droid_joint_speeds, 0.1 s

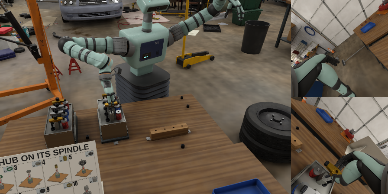R joints 119 125 -114 129 -133 70 -142, 400 -462 217, 0 0 -100, 92 -39 1, 17, tips 12 23 104, 20 52 105, 6 53 105. L joints 127 88 -66 92 142 -124 79, 458 316 536, 0 0 -100, -100 0 0, 81, tips 13 10 103, 18 -89 104, 3 -90 105. Torso joints 216. Base. Camera 1261 -844 834, -70 48 -53, 57 82 -1

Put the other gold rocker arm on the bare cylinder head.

[-0.04, 0.00, -0.03, 0.03, -0.09, -0.01, 0.13, 0.97, 0.000, 0.000, 0.000, 0.000, 0.000, 0.000, 0.000, 0.000, 0.000, 0.00, 0.00, 0.00, 0.00, 0.00, 0.00, 0.00, 0.00, 0.000, 0.000, 0.000, 0.000, 0.000, 0.000, 0.000, 0.000, 0.000, 0.000, 0.000, 0.000, 0.00]
